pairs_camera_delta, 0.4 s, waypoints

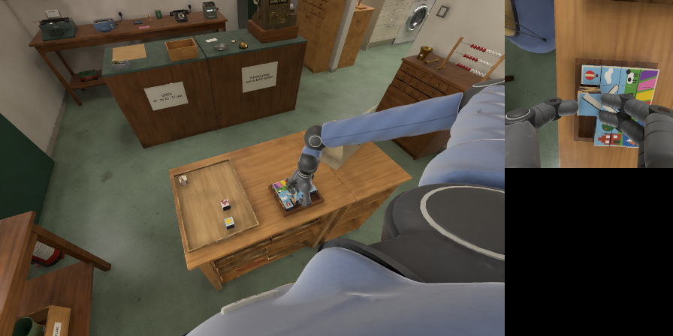R 218 138 998, 0 63 77, -37 -72 59, 32, tips 0 -28 159, 15 27 160, -15 27 160. Base. Head -28 50. Camera 960, 0 -64 -77

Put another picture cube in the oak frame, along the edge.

position x=+0 y=+4 z=+3 rotation rx=+0.5 ry=+0.3 rz=+0.3 grip=-15 thumb thumb_x=+0 thumb_y=+5 thumb_z=-3 index index_x=+0 index_y=-4 index_z=-1 middle middle_x=+0 middle_y=-5 middle_z=-2 | base forward=+0 left=+0 turn_left=+0.0 | head pan=+0.1 tilt=+0.0
